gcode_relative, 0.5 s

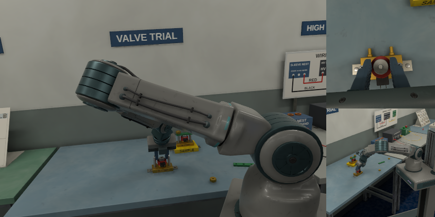R 493 -319 63, 28 -44 -85, -84 -54 0, 30. Base. Camera 74 470 489, 44 -87 -24, -90 -44 -6

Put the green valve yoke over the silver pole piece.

G91 G1 X-3.2 Y-0.8 Z21.1 A0.0 B0.0 C0.0 S29.4
